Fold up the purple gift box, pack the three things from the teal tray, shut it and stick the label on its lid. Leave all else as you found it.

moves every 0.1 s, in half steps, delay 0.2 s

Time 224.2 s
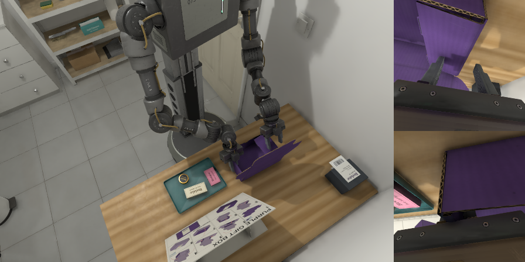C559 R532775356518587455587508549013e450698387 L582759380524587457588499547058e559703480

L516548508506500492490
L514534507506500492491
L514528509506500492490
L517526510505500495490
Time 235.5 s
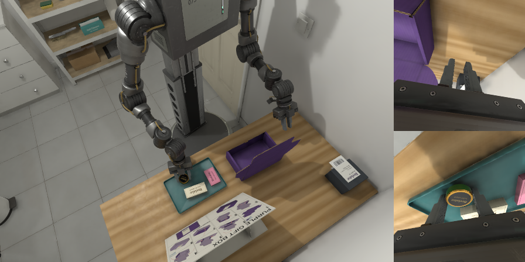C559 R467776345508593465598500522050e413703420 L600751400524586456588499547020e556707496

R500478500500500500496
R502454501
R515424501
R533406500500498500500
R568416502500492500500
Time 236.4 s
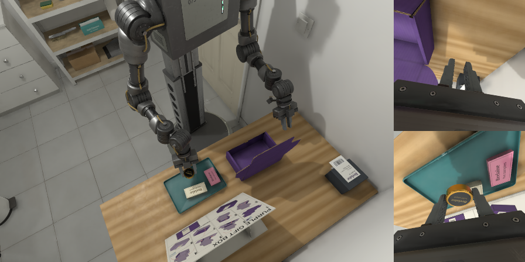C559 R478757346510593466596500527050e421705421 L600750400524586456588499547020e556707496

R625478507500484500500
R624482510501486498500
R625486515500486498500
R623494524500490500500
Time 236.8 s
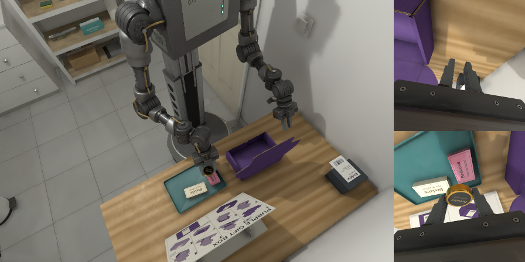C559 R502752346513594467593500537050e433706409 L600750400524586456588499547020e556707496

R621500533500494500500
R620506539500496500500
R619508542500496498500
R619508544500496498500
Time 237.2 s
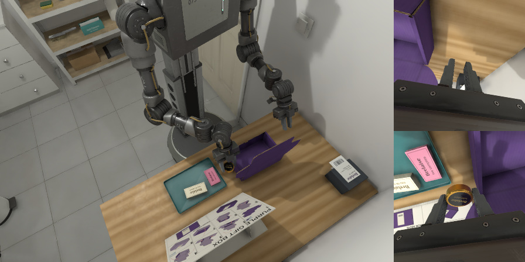C559 R525751350515594468590500543050e447703400 L600751400524586456588499547020e556707496

R617508544501496498500
R619508542500496500500e605466491
R612506539500496500500e602462496
R574502526
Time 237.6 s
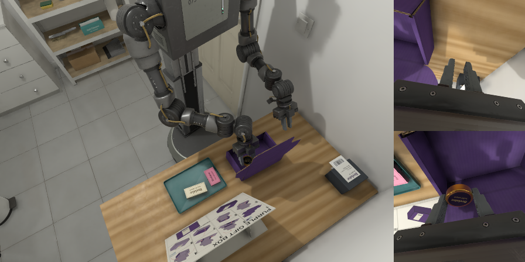C559 R545752357516593468590500545050e464699395 L600751400524586456588499547020e556707496

hold
hold
hold
hold
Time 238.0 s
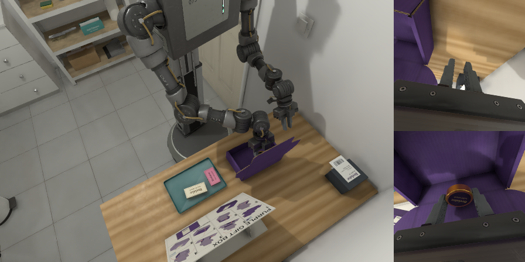C559 R564754363516594468589500546050e478694395 L600751400524587456588500547020e556707496

hold
R502500501
L502500501
hold
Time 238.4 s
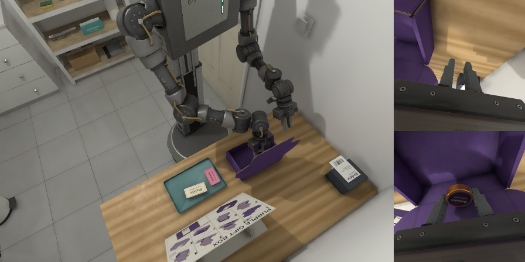C559 R563754363517593469589500546050e478694395 L600751400524586456588499547020e556707496

L500500500
hold
hold
hold
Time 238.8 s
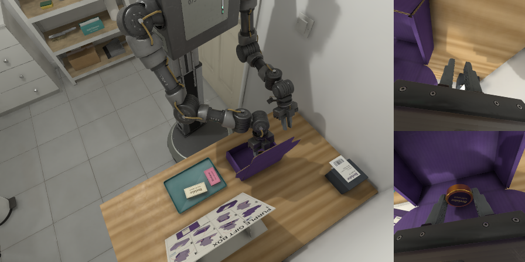C559 R563754363517593469589500546050e478694395 L600751400524586456588499547020e556707496

R500540498
R501580494
R499604496
R501592496
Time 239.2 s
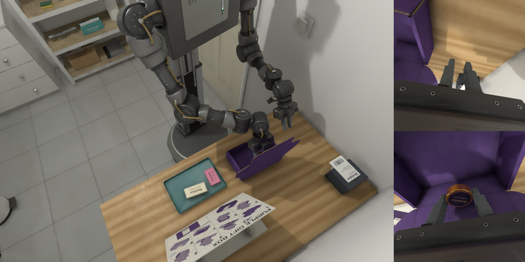C559 R563758363516594469589500546050e479694395 L600751400524586456588499547020e556707496

R500568502
R500542500500500498510
R500520502500500498509
R498506499500500500500
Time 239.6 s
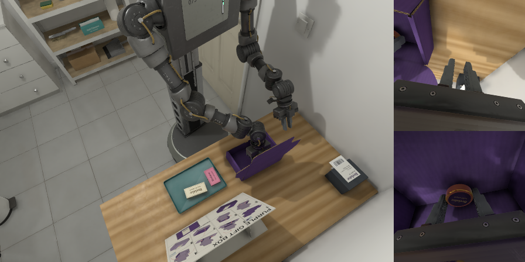C559 R564774363516594469589500546050e485692397 L600751400524587456588500547020e556707496

hold
R500494498
R500468500
R499432502
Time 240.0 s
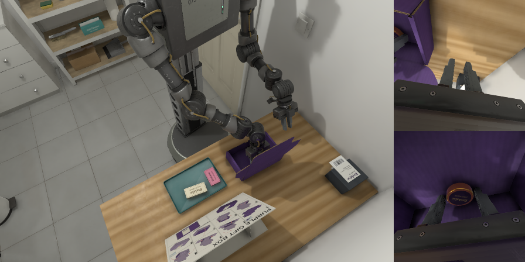C559 R563775363517593469589500546059e486691397 L600751400524586456588499547020e556707496

R495400503497498497500
R487392505496494493500
R455410494494482491500
R424436481495470495500
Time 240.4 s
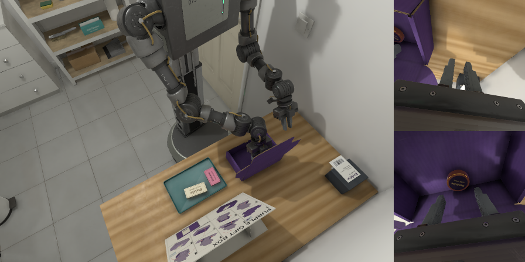C559 R563762363518593468588499547059e480694396 L600751400524586456588500547020e556707496

R396470467493462498500e377532494
R386490461493460498500e377526503
R379502459491458498500
R377504459492458500503
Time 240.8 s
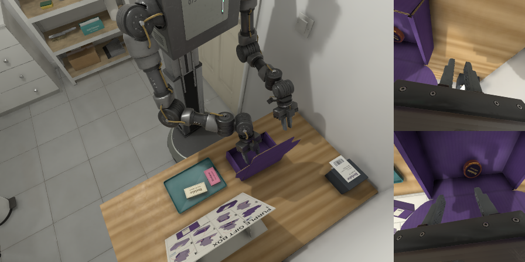C559 R549751359528591469578498563059e461699394 L600751400524586456588500547020e556707496

R380504461492460502500
R382504460493460504500
R383508458493456506500e419486478
R384514452494448510500
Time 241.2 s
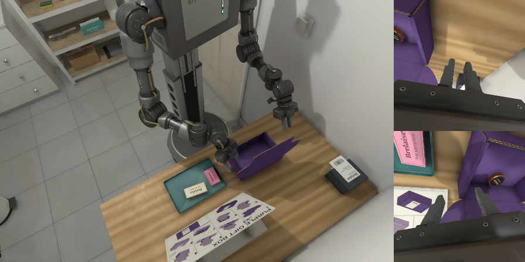C559 R526751352536589473558502582062e440703397 L600751400524586456588500547020e556707496

R391522448497442513500
R394530443502436516500
R396532443504432518500
R396530443508432517500
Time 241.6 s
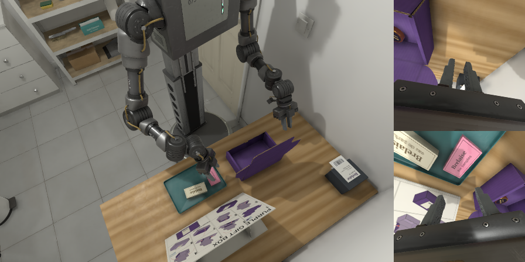C559 R504754343538591482526508596062e425698390 L600751400524586456588499547020e556707496

R398528444511432514500
R403524447513436511500
R433516462510456506500
R470506485
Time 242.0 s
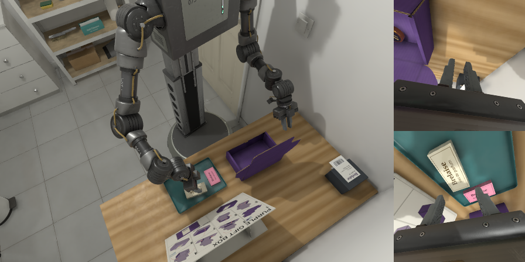C559 R485760332532595504480503598062e419687374 L600751400524586456588499547020e556707496

hold
hold
hold
hold
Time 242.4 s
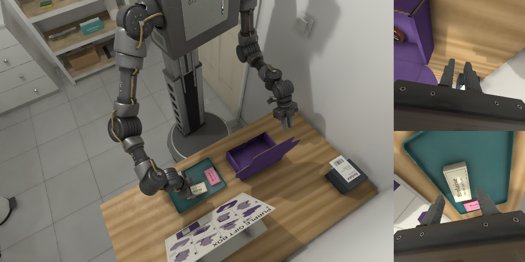C559 R478761329530595511467499594062e420681366 L600751400524586456588499547020e556707496

hold
hold
L498500500
hold
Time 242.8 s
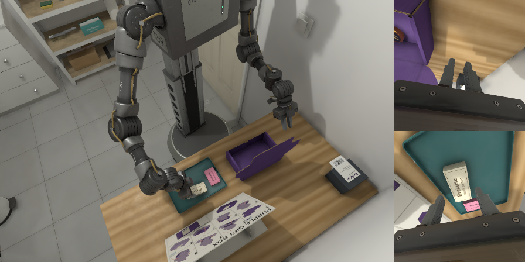C559 R478762329530595511467499594062e420681366 L600751400524586456588499547020e556707496

hold
hold
R512538505500500500497
R521570511
R524582515
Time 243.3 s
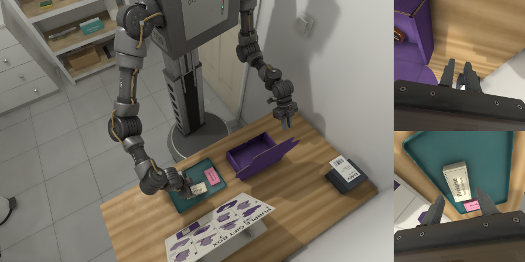C559 R478761329530595511467500594062e420681366 L600751400524586456588499547020e556707496

R518560508 L502500500
R511534504499500502496
hold
R500502500498500500496
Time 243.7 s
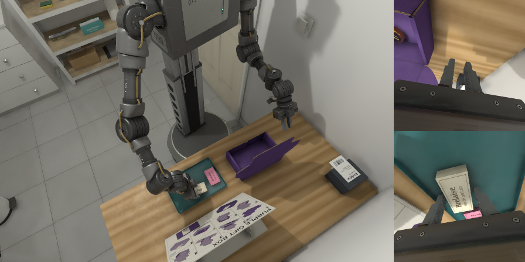C559 R482774331530595511467499594059e427685368 L600751400524587456588499547020e556707496

hold
R498500500500500500496
hold
R500500500500500500496
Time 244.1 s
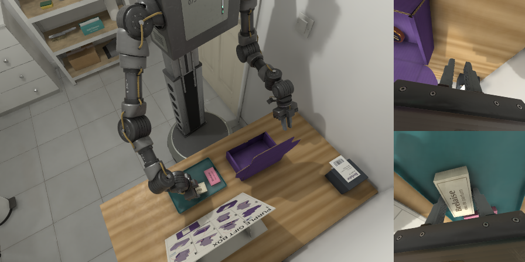C559 R483776331529595510467500594051e428685368 L600751400524586456588499547020e556707496

hold
hold
R500496502
R500478502
R502454501500502500500
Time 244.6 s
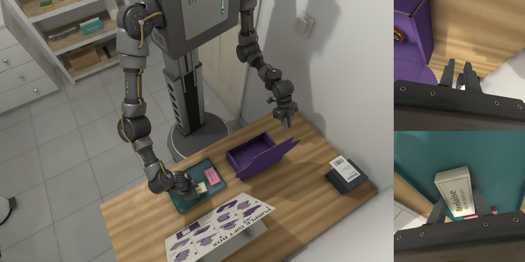C559 R483776331529595510467500594048e428685368 L600751400524586456588499547020e556707496

R512424505500506498500
R521406511497512497500
R538418522498536499500e469504516
R553444531498558500500
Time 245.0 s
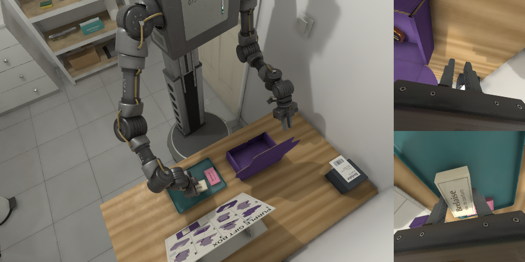C559 R484766331530595509470500595048e424684368 L600751400524586456588499547020e556707496

R567468540500574502500
R576476544500578502500
R579480547502580501500
R577480545502580500500
